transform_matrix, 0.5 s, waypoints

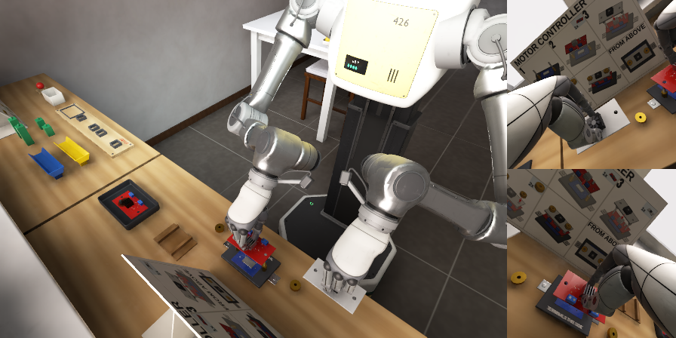R 627 1 91, 0 0 -100, 100 1 0, 8, tips 16 33 134, 17 65 136, 7 49 68, -11 47 60. L 603 204 129, 0 0 -100, -100 0 0, 14, tips 15 -29 134, 16 -69 136, 7 -49 67, -11 -47 61. Base. Camera 924 274 690, -55 -49 -68, -66 75 0
right matrix: -0.010 1.000 0.000 0.627 1.000 0.010 0.001 0.001 0.001 0.000 -1.000 0.091; gripper: 0.008; thumb: 0.016 0.033 0.134; index: 0.017 0.065 0.136; middle: 0.007 0.049 0.068; ring: -0.011 0.047 0.060
left matrix: 0.004 -1.000 0.001 0.603 -1.000 -0.004 0.001 0.204 -0.001 -0.001 -1.000 0.129; gripper: 0.014; thumb: 0.015 -0.029 0.134; index: 0.016 -0.069 0.136; middle: 0.007 -0.049 0.067; ring: -0.011 -0.047 0.061
base: 0.000 0.000 0.000

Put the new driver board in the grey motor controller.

right matrix: 0.011 1.000 0.026 0.627 1.000 -0.011 0.005 0.001 0.005 0.026 -1.000 0.083; gripper: 0.000; thumb: 0.016 0.051 0.128; index: 0.020 0.046 0.129; middle: 0.007 0.048 0.069; ring: -0.011 0.046 0.061
left matrix: 0.004 -1.000 0.001 0.604 -1.000 -0.004 0.003 0.203 -0.003 -0.001 -1.000 0.129; gripper: 0.000; thumb: 0.010 -0.050 0.128; index: 0.019 -0.048 0.129; middle: 0.007 -0.049 0.068
